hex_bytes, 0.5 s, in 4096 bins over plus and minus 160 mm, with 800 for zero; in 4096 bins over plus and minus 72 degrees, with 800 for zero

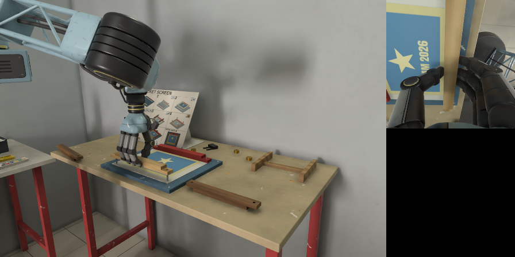R -213 363 992, -2 100 -3, -61 -3 -79, 23, tips 0 -25 175, 30 23 178, 0 22 178, -30 22 178. Camera 433, -1 25 97, 100 2 0

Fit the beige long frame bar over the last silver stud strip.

7FA8068A0800800800F0F800800800800800800800800800800800800
